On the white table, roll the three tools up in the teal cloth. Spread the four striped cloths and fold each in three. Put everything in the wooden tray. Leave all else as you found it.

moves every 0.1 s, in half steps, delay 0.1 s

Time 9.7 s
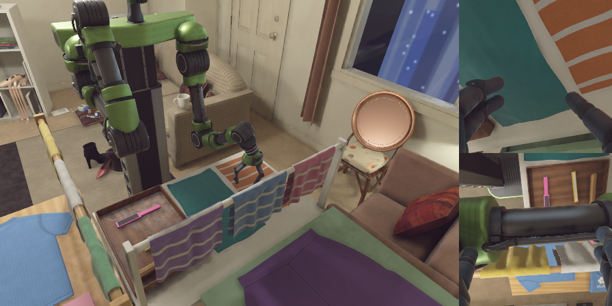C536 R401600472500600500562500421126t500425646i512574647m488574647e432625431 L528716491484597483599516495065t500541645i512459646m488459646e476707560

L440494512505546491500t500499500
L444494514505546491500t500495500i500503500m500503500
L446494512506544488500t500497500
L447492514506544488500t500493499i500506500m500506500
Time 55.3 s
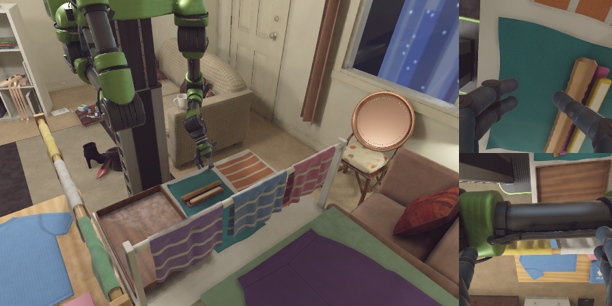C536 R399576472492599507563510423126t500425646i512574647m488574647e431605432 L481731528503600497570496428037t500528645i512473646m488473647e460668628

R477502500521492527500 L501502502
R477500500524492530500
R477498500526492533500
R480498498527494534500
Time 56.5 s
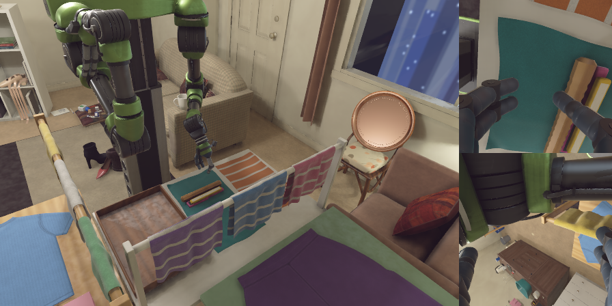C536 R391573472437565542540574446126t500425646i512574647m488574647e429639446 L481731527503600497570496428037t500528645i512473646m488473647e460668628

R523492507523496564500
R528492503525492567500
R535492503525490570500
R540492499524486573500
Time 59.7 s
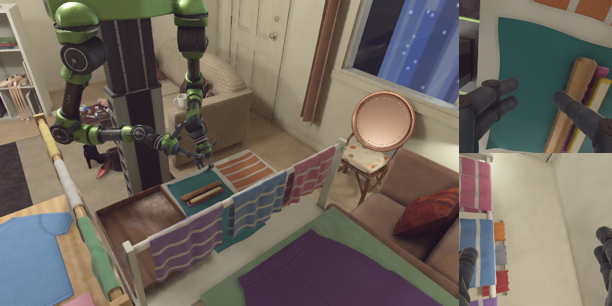C536 R477661485592465483475414545126t500425646i512574647m488574647e336674511 L481731527503600497570496428037t500528645i512473646m488473647e460668628

R513596536428486583500
R503598536431482580500
R495598539437476578500
R492598535443472576500
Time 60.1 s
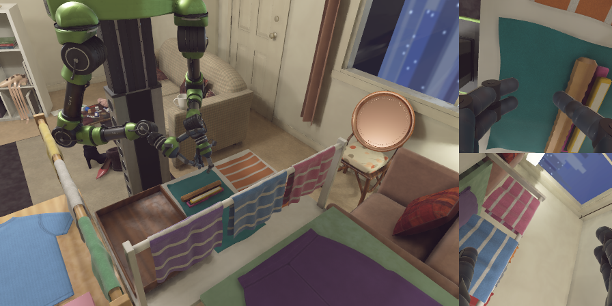C536 R478677492600505497506436577126t500425646i512574647m488574647e339675508 L480730528503600497569495428037t500528645i512473646m488473647e460668628

R488598530450468573500
R504506486503502500500 B500500499
R505502491502500499500
hold
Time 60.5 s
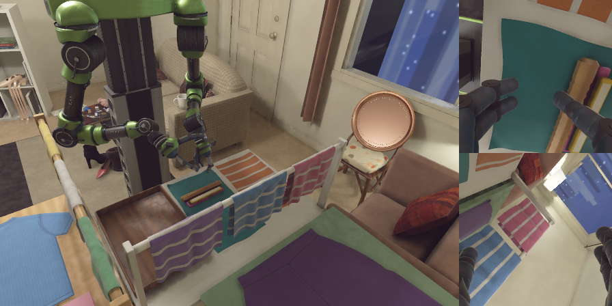C536 R477681493599514498510442581126t500425646i512574647m488574647e339676509 L480730528503600497569495428037t500528645i512473646m488473647e460668627

hold
hold
R503506495
hold
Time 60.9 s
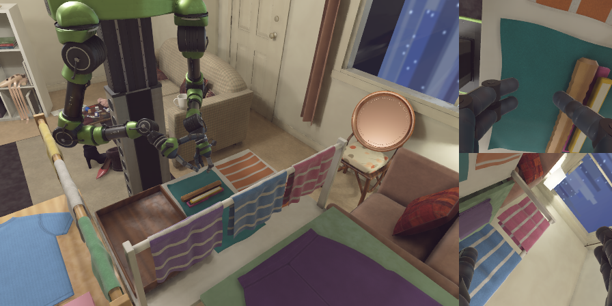C536 R477680493599513498509442581126t500425646i512574647m488574647e339676509 L481730528503600497569496428037t500528645i512473646m488473647e460668627

hold
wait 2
R493514495497498505500t500501500i500499500m500499500 L503504498m500501500
R482522494493494511500t500508503i500494502m500494502 L503506500t500496499i500503499m500504499
R470536491486490518500t500504501i500498501m500498501 Lt500498500i500501500m500502500
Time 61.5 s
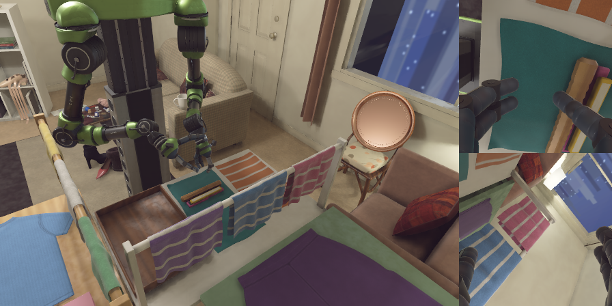C536 R477681492599513498509442581126t500425646i512573647m488573647e339676509 L481730528503600497569496428037t500528645i512473646m488473647e460668628

R457544491483486524500t500513504i500490503m500490503 L501506504t500495499i500504499m500504499
R454548493478484527500t500499498i500499499m500499499 L499504508t500501501i500499501m500498501
R455548498478482530500t500499497i500499498m500499498 L500504513501498502500t500502501
R458548502478482530500t500497497i500501498m500501498 L503506513
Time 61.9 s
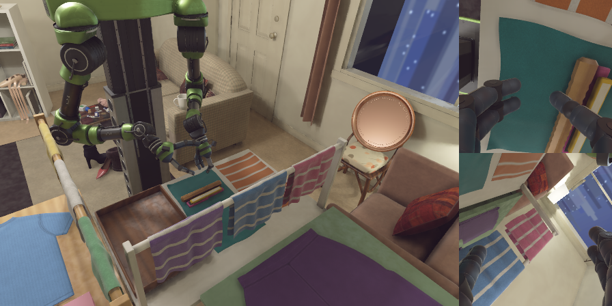C536 R470688490596526504510452587117t500433647i512567648m488567648e333673512 L480731528503600497569496428033t500525645i512475646m488476647e460667628

R461548503478482530500t500502499i500498499m500498499 L503506510m500499500
R464546503478482530500t500505500i500496500m500496500 L502506509
R465544505478480530500t500505500i500496500m500496500 L501504507
R467542506478480530500t500505500i500496500m500496500 L501504507
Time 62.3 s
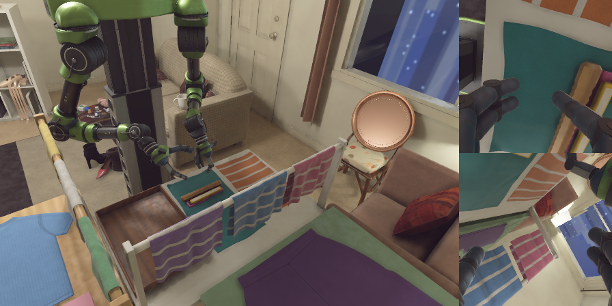C536 R464695490590543509507465593112t500435646i512564647m488564647e330671515 L481731530502600498570497429035t500527646i512474647m488474647e459667629

R469542509480480529500t500505500i500496500m500496500 L502504509
R472540510480480529500t500505500i500496500m500496500 L502504509501500502500
R476540511480480529500t500505500i500496500m500496500 L502504509
R477538513479478532500t500505500i500496500m500496500 L502504509501498502500
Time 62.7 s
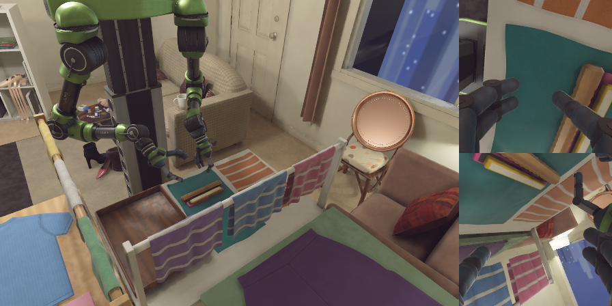C536 R459702491581558513501476597101t500441646i512559647m488559647e329670516 L481732531502600498570497429035t500527646i512474647m488474647e459666630

R478538515479478532500t500505500i500493500m500493500 L502506512
R478536517481478531500t500505500i500496500m500496500
R478536517481478531500t500505500i500493500m500493500 L500506510
R479534519481478531500t500505500i500496500m500496500 L502504509
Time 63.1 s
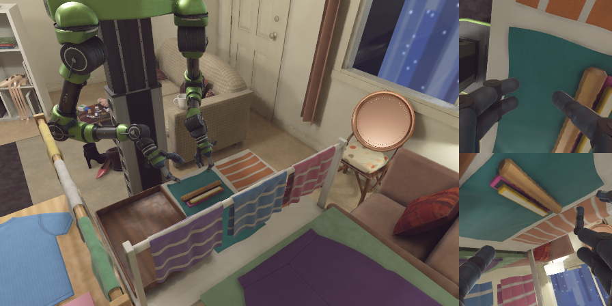C536 R455708493568572514493487599089t500447646i512554647m488554647e330671513 L481732532501600499571498429035t500527646i512474647m488474647e458666631

R482534519481478531500t500505500i500496500m500496500 L502504509
R486530521482476529500t500505500i500496500m500496500 L502504509501500502500
R489528522482476529500t500505500i500496500m500496500 L502506509
R490526523482474529500t500505500i500496500m500496500 L500506510501498502500
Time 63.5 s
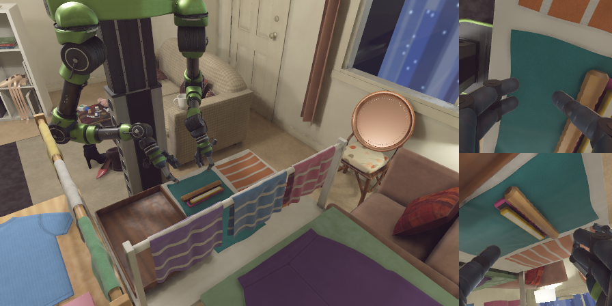C536 R451713496555582514483495598079t500453646i512549647m488549647e332672510 L481732533501600499571498429035t500527646i512474647m488474647e458665631

R491524525482474529500t500505500i500492500m500492500 L500506510
R496524521484474531500t500505500i500495500m500495500 L504506505
R505506491503500500500t500505500i500495500m500495500 L505506491 B500500500
R504506492501500502500t500505500i500495500m500495500
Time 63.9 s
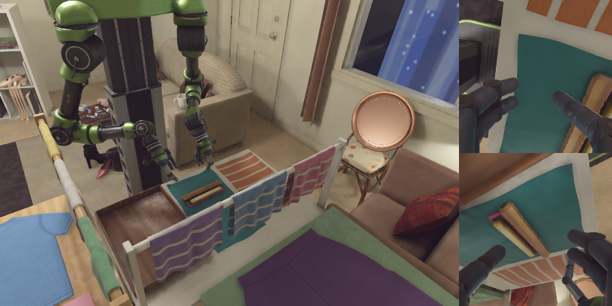C536 R449716499544589512474500597066t500459646i512542647m488542647e334674509 L480733536501600499571498430035t500527646i512474647m488474647e457665632

R503504495i500495500m500495500
Ri500495500m500495500
Rt500513498i500491499m500491499
R503504495t500521495i500485497m500485497
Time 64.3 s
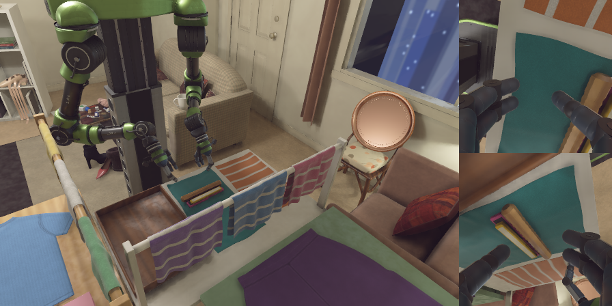C536 R448716499544589512474499597056t500464646i512536647m488536647e334674509 L480733535501600499571499429035t500527646i512474647m488474647e458665632

R502504493t500498500i500501500m500501500 L502504496 B500501500
R499504493 L499504493 B500503500
R494504492 L494504489 B500505500
R490504490i500503500m500503500 L490502487 B500508500
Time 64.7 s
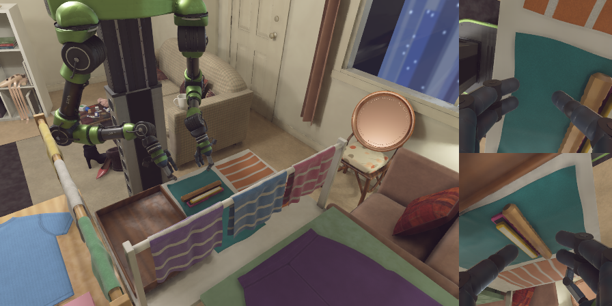C536 R449716498544589513474499597050t500467645i512534647m488534647e335673510 L480733535501600499571499430035t500527646i512474647m488474647e460665632

R484504487 L483502485 B500510499
R479502483 L478502485 B499513498
R474502483 L474502483 B499514499
R468502479 L471502480 B499516499
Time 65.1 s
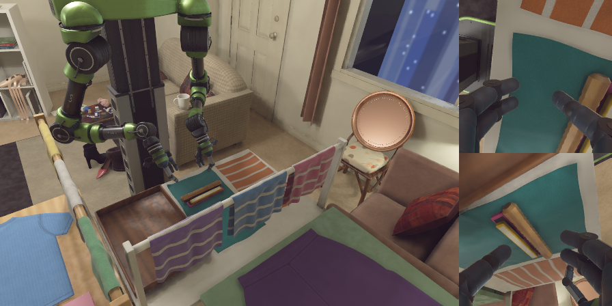C536 R450716498543589513474499597054t500464645i512535646m488535646e335671516 L481733534501600499571499430035t500527646i512474647m488474647e470667633

R469502476 L469504476 B500516500
R467502475 L467504475 B500517500
R467502475 L467504475 B500516500
R467502475 L467502475 B500516499
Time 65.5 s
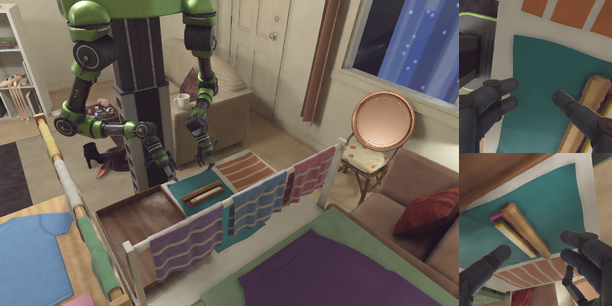C536 R450716499544589513474499597054t500464645i512535646m488535646e336669523 L481733535501600499571499430036t500527646i512474647m488474647e479669633

R469502476 L467502475 B500515500
R470502478 L467502478 B500515500
R471504480 L471502480 B500513500
R475502481 L476502483 B500511500
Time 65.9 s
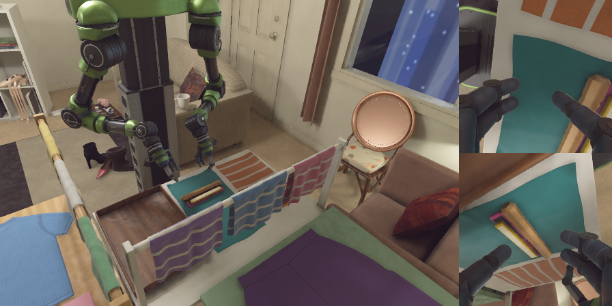C536 R450716499544589513474499597054t500464645i512535646m488535646e340666538 L481733535501600499571499430036t500527646i512474647m488474647e491672630

R480502485 L480502485 B500508500
R483502488 L484502487 B500506500
R488502492 L488502492 B500504500
hold
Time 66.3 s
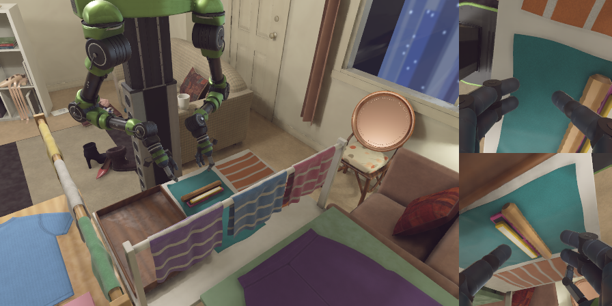C536 R449716498543589513474499597054t500464645i512535646m488535646e343665546 L481733535501600499571499430036t500527646i512474647m488474647e494673629

hold
hold
hold
hold
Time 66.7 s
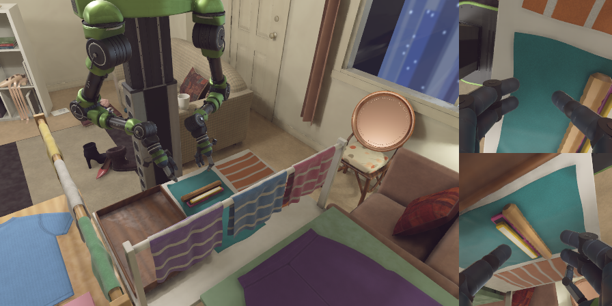C536 R449716498544589513474499597054t500464645i512535646m488535646e343665546 L481733534501600499571499430036t500527646i512474647m488474647e495673629

Ri500499500m500499500
R500502503497496505500
R499504506494492512500i500500501m500500501 L500502503500502500500
R500506510492488522500t500505500i500497500m500497500 L499504506500504500500
R501512514490484529500t500502500i500498500m500498500 L498504507500506500500
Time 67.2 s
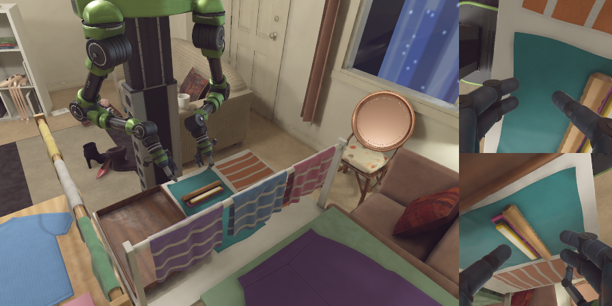C536 R449716499540591512472500596054t500464645i512535647m488535647e343666543 L480733535501600499571499429036t500527646i512474647m488474647e495673629

R501518520486482534500t500508499i500493499m500493499 L499506508501506502500
R499522521485480535500t500501500i500498500m500498500 L499506508501506502500
R499526524483478536500 L499508508501506502500
R498530527485478535500i500500501m500500501 L497508510500506500500
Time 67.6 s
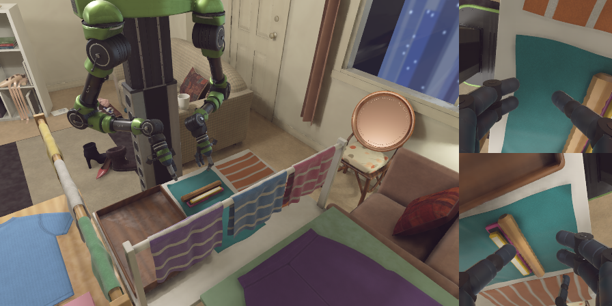C536 R448719501522597508462501593044t500470645i512530646m488530646e346670531 L480733536500600500568500427036t500527646i512474647m488474647e495673631

R498534527486478534500 L497510510500506500500
R497538528486480531500i500499500m500499500 L499512511500506500500
R495544529490480523500t500506499i500495499m500495499 L497514510500508500500
R495550532494480512500t500503500i500496499m500496499 L497514510500508500500
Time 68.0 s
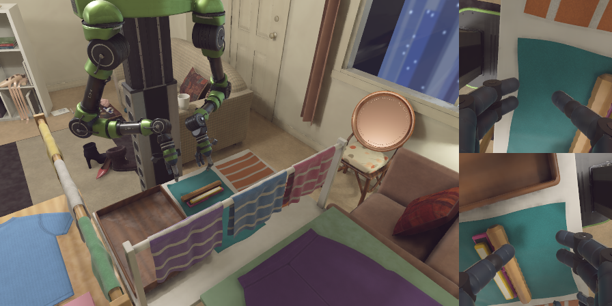C536 R447724505504600501451501587045t500468645i512530647m488530647e351674521 L480735537500600500566500425036t500527646i512474647m488474647e496672632

R492560535499480506500t500506499i500494499m500494499 L497516510500508500500
R492564535500482500500t500514496i500488497m500488497 L497518510500506500500
R492562532500484500500t500503500i500498500m500498500 L497518510500506500500
R493552526500488500500t500496502i500503501m500503501 L499516508
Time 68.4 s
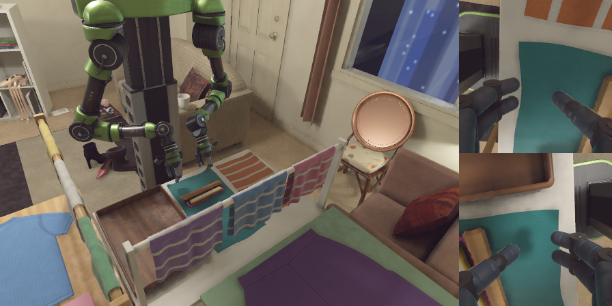C536 R446733511500600499442500582024t500479643i512521645m488521645e350673516 L480737539500600500563500422036t500527646i512474647m488474647e497671633

R495534517 L499512506
R499518508t500496501
hold
hold
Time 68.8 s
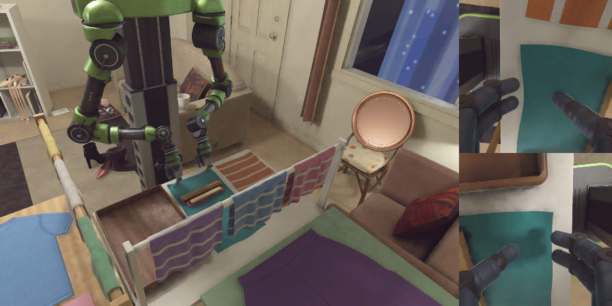C536 R445738513500600499439500579036t500473646i512525646m488525646e351673515 L480739540500600500561500421036t500527646i512474647m488474647e498670634

hold
hold
hold
L499502498
R500504500
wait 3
R500506500 L502506499
R500510500 L502510499
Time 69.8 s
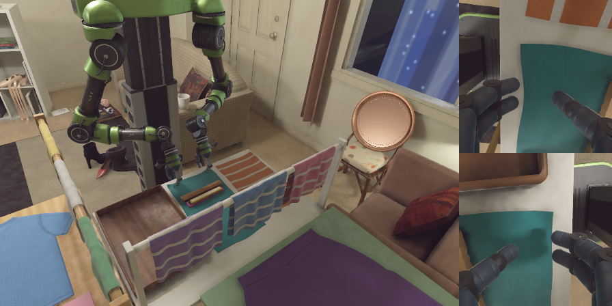C536 R446739513500600500439500579036t500473645i512526646m488526646e351673515 L479739539500600500561500421036t500527646i512474647m488474647e498671633

R500516500 L503516498
R502520499 L503520498
R502524499 L505524496
R503526498 L505526496
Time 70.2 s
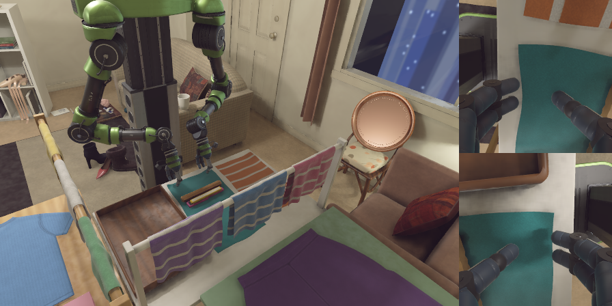C536 R446741513500600500439500579036t500473645i512526646m488526646e351673515 L480741539500600500562500421036t500527646i512474647m488474647e497671633

R500526497 L505526496
R500526497 L505524496
R502522499 L505522496
R502518499 L503518498
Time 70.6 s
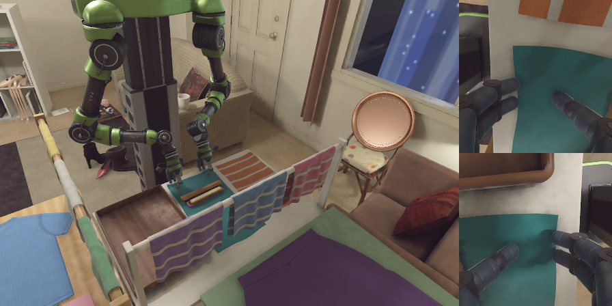C536 R446744513500600500439500579036t500473645i512526646m488526646e352674515 L481744538500600500562500421036t500527646i512474647m488474647e495671633

hold
hold
hold
hold
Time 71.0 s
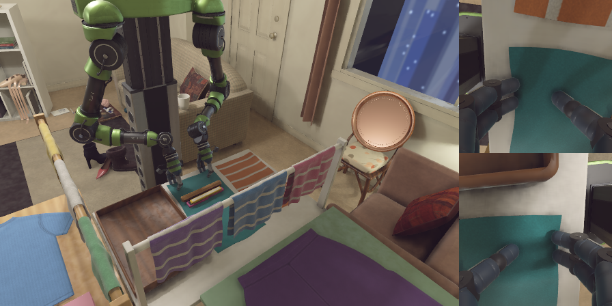C536 R446746513500600500439500579036t500473645i512526646m488526646e352674516 L481746538500600500561500421036t500527646i512474647m488474647e495672632

R500506500 L500504500
L500506500
R500508500 L500508500
R500510500
hold
Ri500501501m500501501
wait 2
Rt500504499i500498500m500498500 L502506499501502502500t500496499i500502500m500503499
R502508499503500500500t500512497i500491498m500491498 L502506496t500489497i500508498m500509498
R502508496t500520493i500485496m500485496 L502506496502500503500t500482494i500514496m500514496
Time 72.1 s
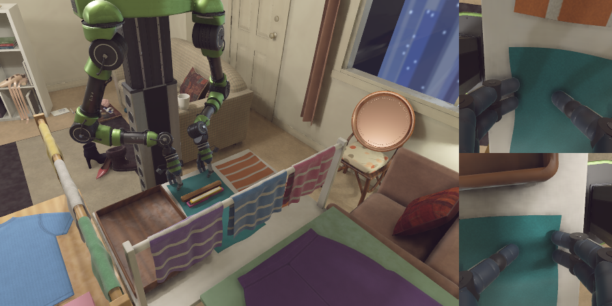C536 R446746513500600500439500579035t500473645i512525646m488526646e352674516 L481746538500600500561500421035t500526645i512474646m488474647e494672632

Rt500519493i500484496m500484496 L503504498t500480492i500516495m500516495
R502504496t500514495i500487497m500487497 Lt500485494i500513497m500513496
R503502498500500500500t500507498 L502500499t500491497i500509498m500509498
Rt500502501i500497500m500496500 L500502497t500514508i500491505m500490505
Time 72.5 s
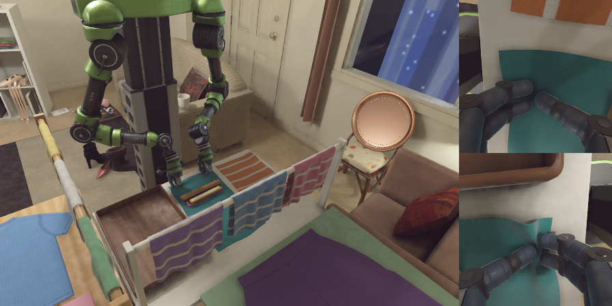C536 R447747512499600501439499579000t500495638i512508642m488509642e352674517 L482747538499600501561502421000t500505638i512492642m488492642e493672632

R502502499t500498503i500500501m500500501 L500502497t500516508m500488505
Rt500496504i500502502m500502502
Rt500495504i500503502m500503502 Lt500506502
Rt500496503m500503502 Lt500505502i500497501
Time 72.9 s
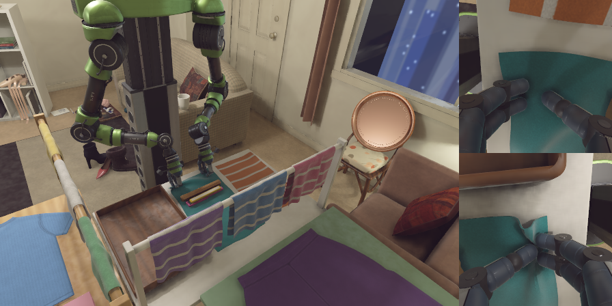C536 R447747512499600501439499579000t500492641i512509644m488509644e353674518 L482746537499600501561502421016t500516644i512483646m488483646e492672632

Rt500497502 Lt500505501
Ri500501501 L500502500t500505501i500497500
R500504500 Lt500505501
Rm500501501
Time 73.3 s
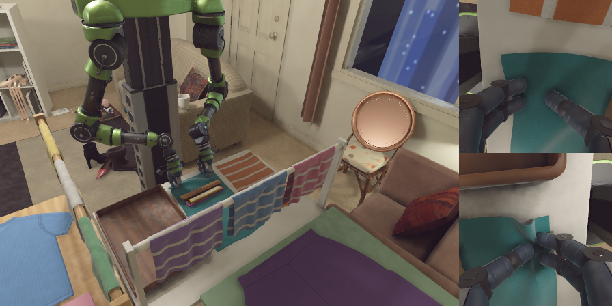C536 R447746512499600501439499579004t500489644i512511645m488510645e353674518 L482746537499600501561502421022t500520645i512481647m488482646e492672632

Lt500503501i500500501
Li500501500
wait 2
Ri500501501 L502504499t500504500i500497500m500497500
Rt500498501m500502501 L503502498501500502500t500507500i500496500m500495500
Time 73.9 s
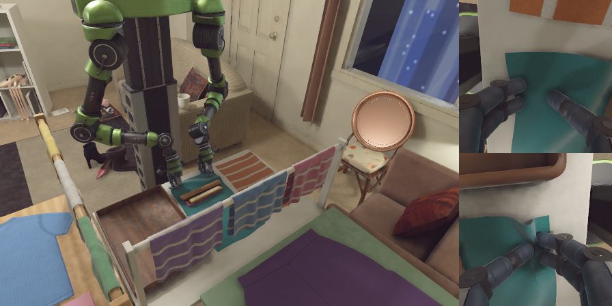C536 R447746512499600501439499579004t500489644i512511645m488510645e353674518 L482746537499600501561502421023t500522646i512481647m488481646e492672632

Lt500509500i500494500m500494500
L503502498504500502500t500508500
hold
hold
